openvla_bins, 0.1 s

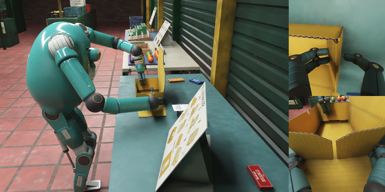R 38 34 1555, -2 -1 100, 100 -5 2, 126, tips 0 -94 132, 12 87 137, -12 84 139. L -5 -75 1756, 20 95 22, -3 -22 97, 31, tips 0 24 129, 12 -25 130, -12 -24 129. Base. Camera 1410, -1 -93 -37

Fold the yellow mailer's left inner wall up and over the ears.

128 128 128 128 128 128 255 128 128 128 128 128 128 128 128 128 127 129 129 129 130 124 54 128 127 128 128 129 128 128 128 128 128 128 128
